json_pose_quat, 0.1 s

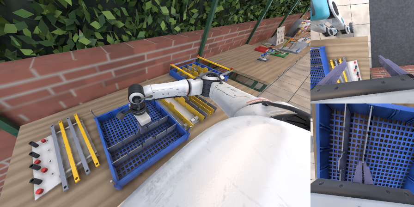R 420 -185 50, -1 1 -100, 100 -8 -1, 3. L 350 370 298, 0 0 -100, 0 100 0, 128. Base. Head -38 44. Camera 134 -51 559, 56 -45 -70, -62 -78 0
{"right": {"position": [0.420, -0.185, 0.050], "rotation": [0.005, -0.735, -0.679, 0.000], "gripper": 0.003}, "left": {"position": [0.350, 0.370, 0.298], "rotation": [0.000, -0.001, 1.000, 0.000], "gripper": 0.128}, "base": [0.000, 0.000, 0.000], "head": [-0.671, 0.772]}

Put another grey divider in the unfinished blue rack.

{"right": {"position": [0.420, -0.185, 0.049], "rotation": [0.002, -0.734, -0.679, 0.003], "gripper": 0.022}, "left": {"position": [0.351, 0.371, 0.298]}}
